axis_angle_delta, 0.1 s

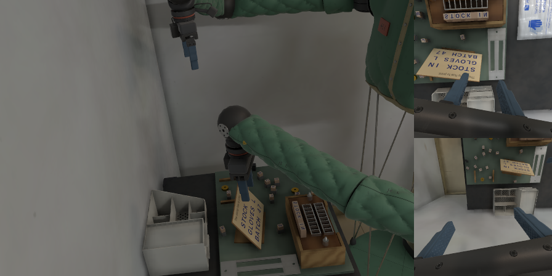R 746 -130 528, 0 0 -100, 0 100 0, 110. L 694 202 252, -6 3 -100, 46 89 0, 53. Camera 904 1076 961, -12 -85 -51, -97 21 -13

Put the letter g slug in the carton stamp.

right position: 0.0 0.0 0.0; rotation: 0.91 -0.38 0.16 0.1
left position: 0.0 -5.5 -2.0; rotation: 0.06 0.08 -1.00 15.4; gripper: 4.5
